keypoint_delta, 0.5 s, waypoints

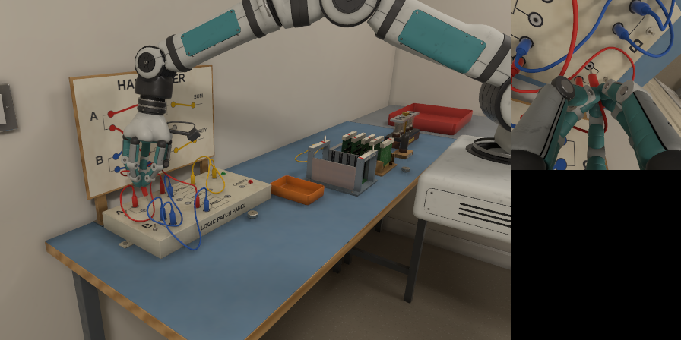R -245 323 796, -15 97 -17, -81 -22 -55, 4, tips 0 -4 140, 9 1 145, 6 12 148, -7 10 148, -9 0 145. Base. Camera 440, 0 35 94, 100 -1 0

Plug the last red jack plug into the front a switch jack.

R500500500496499498504501503t500506496i485500491m497489495r501497498l515499491 B500500500
